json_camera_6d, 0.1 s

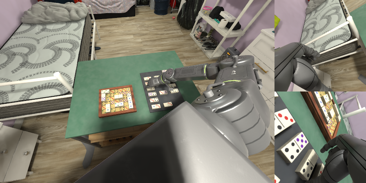R 106 -35 802, -7 20 98, -98 16 -10, 46, tips 13 -1 104, 12 79 105, 6 36 62, -8 34 56, -18 33 50. L -517 124 257, 0 55 84, 57 69 -45, 81, tips 13 10 103, 18 -89 104, 3 -90 105, -11 -90 102, -24 -88 86. Base. Head -35 57. Camera 1418, 0 -55 -84
{"right": {"position": [0.106, -0.035, 0.802], "rotation": [0.175, 0.967, -0.185, -0.982, 0.159, -0.101], "gripper": 0.046, "thumb": [0.013, -0.001, 0.104], "index": [0.012, 0.079, 0.105], "middle": [0.006, 0.036, 0.062], "ring": [-0.008, 0.034, 0.056], "little": [-0.018, 0.033, 0.050]}, "left": {"position": [-0.517, 0.124, 0.257], "rotation": [0.822, -0.477, 0.310, 0.569, 0.688, -0.450], "gripper": 0.081, "thumb": [0.013, 0.010, 0.103], "index": [0.018, -0.089, 0.104], "middle": [0.003, -0.090, 0.105], "ring": [-0.011, -0.090, 0.102], "little": [-0.024, -0.088, 0.086]}, "base": [0.000, 0.000, 0.000], "head": [-0.605, 0.993]}

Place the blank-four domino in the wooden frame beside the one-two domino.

{"right": {"position": [0.105, -0.035, 0.802], "rotation": [0.175, 0.968, -0.182, -0.982, 0.160, -0.097], "gripper": 0.046, "thumb": [0.013, -0.001, 0.104], "index": [0.012, 0.079, 0.105], "middle": [0.006, 0.036, 0.062], "ring": [-0.008, 0.034, 0.056], "little": [-0.018, 0.033, 0.050]}, "left": {"position": [-0.517, 0.124, 0.257], "rotation": [0.822, -0.478, 0.309, 0.569, 0.688, -0.450], "gripper": 0.081, "thumb": [0.013, 0.010, 0.103], "index": [0.018, -0.089, 0.104], "middle": [0.003, -0.090, 0.105], "ring": [-0.011, -0.090, 0.102], "little": [-0.024, -0.088, 0.086]}, "base": [0.000, 0.000, 0.000], "head": [-0.605, 0.992]}
